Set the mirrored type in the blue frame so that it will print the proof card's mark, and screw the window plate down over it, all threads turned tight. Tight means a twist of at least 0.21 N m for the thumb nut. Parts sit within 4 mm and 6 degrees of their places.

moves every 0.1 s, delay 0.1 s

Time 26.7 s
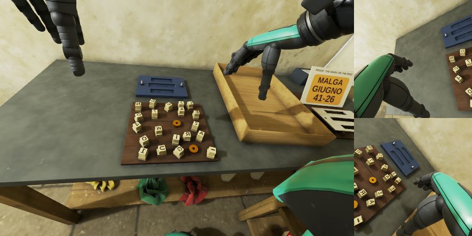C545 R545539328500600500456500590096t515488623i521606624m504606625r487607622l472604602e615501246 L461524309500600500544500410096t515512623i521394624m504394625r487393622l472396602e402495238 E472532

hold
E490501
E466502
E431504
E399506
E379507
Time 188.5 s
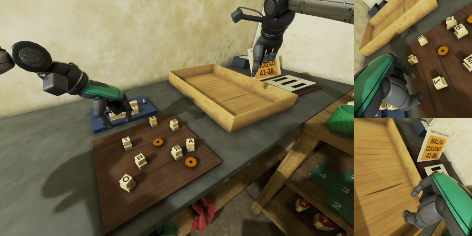C536 R570540380501600498546501589020t516522624i515571626m507543574r490541566l478539560e574508276 L455560330499600502417500444019t515477624i515429626m507457574r490460566l479461559e379519254 E503514

L520501450498541500500e499504500
L519501451498540500500e500503503
L518502454498538500500e503501506
L517502458498535500500e504498508
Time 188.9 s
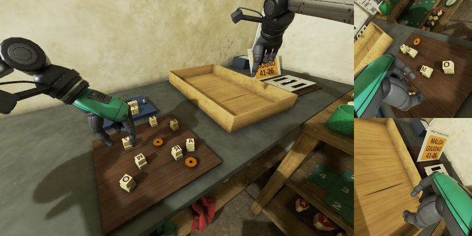C536 R570540380501600498546501589020t516522624i515571626m507543574r490541566l478539560e574508276 L462560310499600501400499496019t515477624i515429626m507457574r490460566l479461559e378521253 E503514

L515504463498531500500
L513504469499525500500
L510506477499519500500
L507506484499513500500
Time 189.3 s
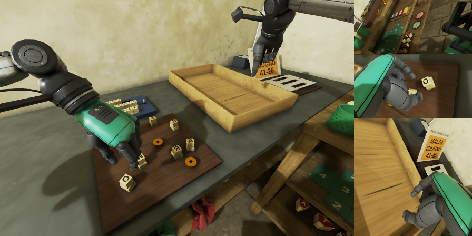C536 R570539380501600498546501589020t516522624i515571626m507543574r490541566l478539560e574508276 L468562295499600501406499535019t515477624i515429626m507457574r490460566l479461559e380521256 E503514

L503505491499507500500
L501502496499503500500
L500500499
hold
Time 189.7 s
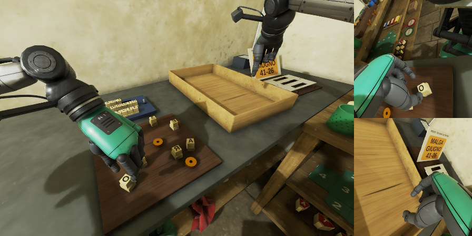C536 R570539380501600498546501589020t516522624i515571626m507543574r490541566l478539560e574508276 L469564292499600500410499544019t515477624i515429626m507457574r490460566l479461559e381521258 E503514

hold
L497501500500501499500
L494502500500502499500
L495505500
L498507500501501500500
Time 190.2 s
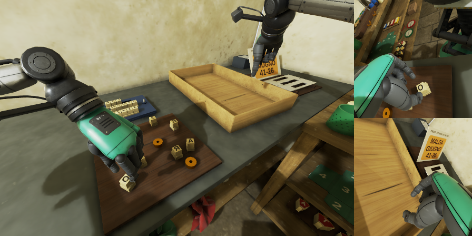C536 R570539380501600498546501589020t516522624i515571626m507543574r490541566l478539560e574508276 L468564292500600500411500545019t515477624i515429626m507457574r490460566l479461559e381522257 E503514

L500510500
L500512500
L500511499
L500508500
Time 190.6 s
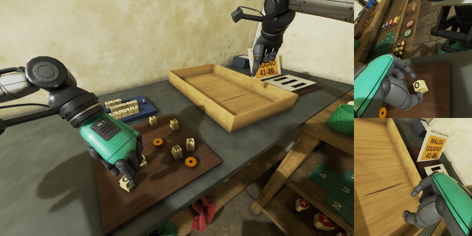C536 R570539380501600498546501589020t516522624i515571626m507543574r490541566l478539560e574508276 L468568292500600500411500546019t515477624i515429626m507457574r490460566l479461559e381523257 E503514

hold
L500501500
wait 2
Lt500497501i500506500
hold
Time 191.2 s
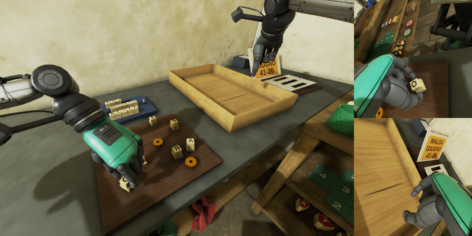C536 R570539380501600498546501589020t516522624i515571626m507543574r490541566l478539560e574508276 L468570293500600500411500546019t515477624i515429626m507457574r490460566l479461559e380524257 E503514

Lt500496501i500506500
Lt500495500i500506500
Lt500494500i500506500
Lt500494500i501506500
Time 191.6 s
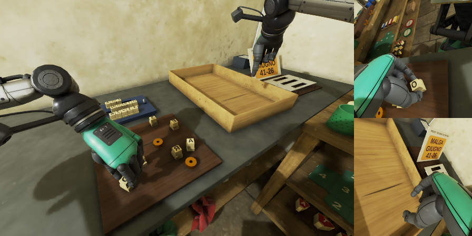C536 R570539380501600498546501589020t516522624i515571626m507543574r490541566l478539560e574508276 L468570292500600500411500546011t515473625i515436626m507457574r490460566l479461559e380524257 E503514

Lt500497500
Lt500492497i501509497r500500499
Lt501485495i502516494m500500497r500500497l500500497
Lt502479492i503521491l501500497
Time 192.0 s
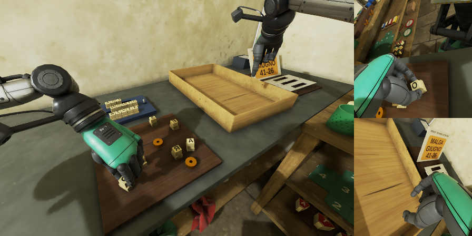C536 R570539380501600498546501589020t516522624i515571626m507543574r490541566l478539560e574508276 L468570293500600500411500546007t515470625i516439626m507457574r490460566l479461559e380524257 E503514

L500494499i503519492m500500497r500500497
L500485499t502479493i503520492m500500497r500500497l501499498
L500478500m500500497l500500498e502490500
L500476501500499500500m500500497r500500497l500500498
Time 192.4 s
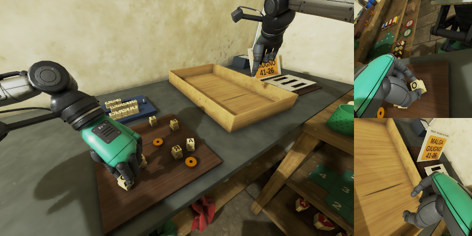C536 R570539380501600498546501589020t516522624i515571626m507543574r490541566l478539560e574508276 L468568292500600500411500546006t515469624i516440625m507457570r490460562l479460556e380523257 E503514

L498479504499496500500m500500497r500500497l500500498
L494487509499490500500
L490492517500483500500m500500497r500499497l500499498
L487495523500477500500
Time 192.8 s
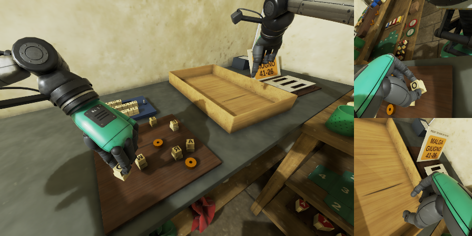C536 R570540380501600498546501589020t516522624i515571626m507543574r490541566l478539560e574508277 L467560294500600500408500540006t515470624i515440625m507456567r491460559l479460554e380521257 E503514

L484495528500471500500m500500497l500499498
L481496533500466500500m500499498r499499499
L479497538501462501500e492500486
L477499541501459501500e494499489
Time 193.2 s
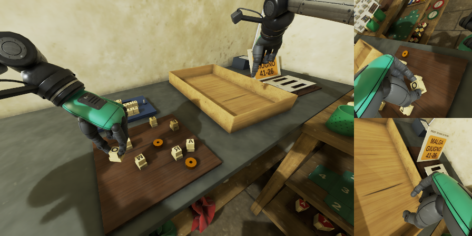C536 R570540380501600498546501589020t516522624i515571626m507543574r490541566l478539560e574508276 L461558306501600499400501503006t515470624i515440625m507456564r490459557l479459552e377523252 E503514

L477499541501458501500m500499499r500498499l500499499e497498491
L477500541500457500500e499497495
L477500542500457500500
L477500542501457501500
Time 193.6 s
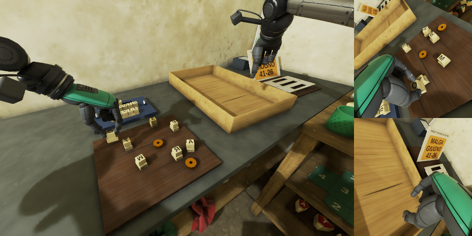C536 R570540380501600498546501589020t516522624i515571626m507543574r490541566l478539560e574508277 L452558322500600499415500448007t515470624i515440625m507455563r490457556l478458551e376522249 E503514

L477499542501457501500
L477499541501457501500e510489514
L477500542501457501500e514485518
L477501542501457502500e518484522
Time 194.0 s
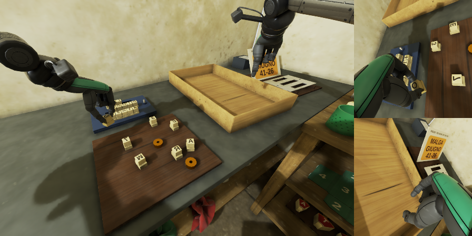C536 R570540380501600499546501589020t516522624i515571626m507543574r490541566l478539560e574508276 L442558339501600499459500409007t515470624i515440625m507455563r490457556l478458550e378519252 E503514

L478502541501459501500e522484525
L479503538500461501500e525488528
L482502534500465501500e526490527
L485504529500470502500e526493525
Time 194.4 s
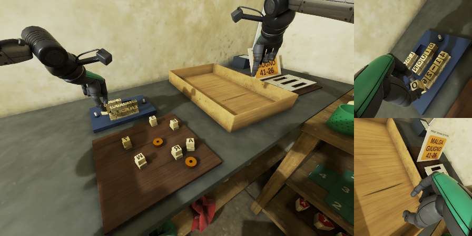C536 R570540380501600498546501589020t516522624i515571626m507543574r490541566l478539560e574508276 L433558356501600499515499401007t515470624i515440625m507455563r490457556l478458550e386513261 E503514

L488506522501476502500
L491508517501482501500
L495506511500489501500
L498503504500495501500
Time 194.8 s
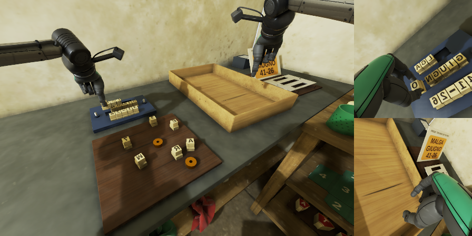C536 R570540380501600498546501589020t516522624i515571626m507543574r490541566l478539560e574508276 L428560366501600500548500412007t515470624i515440625m507455563r490457556l478458550e395511269 E503514

hold
L500500499
hold
hold
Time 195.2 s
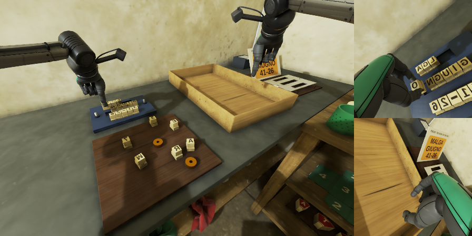C536 R570539380501600498546501589020t516522624i515571626m507543574r490541566l478539560e574508276 L428561367500600500552500415007t515470624i515440625m507455563r490457556l478458550e397511271 E503514

hold
L500501501501501501500
L500503502502501502500
L500509501
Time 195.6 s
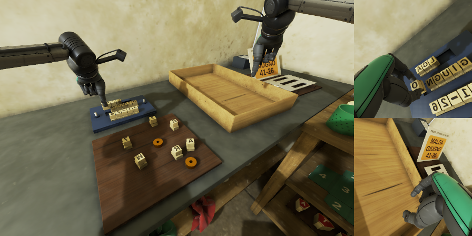C536 R570539380501600498546501589020t516522624i515571626m507543574r490541566l478539560e574508276 L427562367499600501551501414007t515470624i515440625m507455563r490457556l478458550e397511271 E503514

L500512500
L500513500
L500510500
L500506500
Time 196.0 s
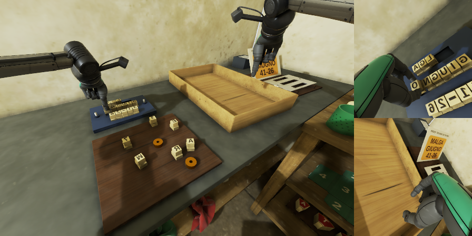C536 R570540380501600498546501589020t516522624i515571626m507543574r490541566l478539560e574508276 L427567368498600502551502414007t515470624i515440625m507455563r490457556l478458550e396513271 E503514

L501502500
L501500500
L501500500
L500502500
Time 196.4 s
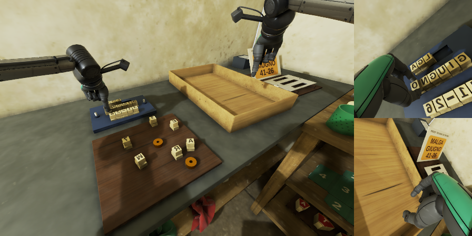C536 R570539380501600498546501589020t516522624i515571626m507543574r490541566l478539560e574508276 L428568368498600502551502414007t515470624i516440625m507455563r490457556l478458550e396514272 E503514

L500504500
L500505500
L500504499
L500502499
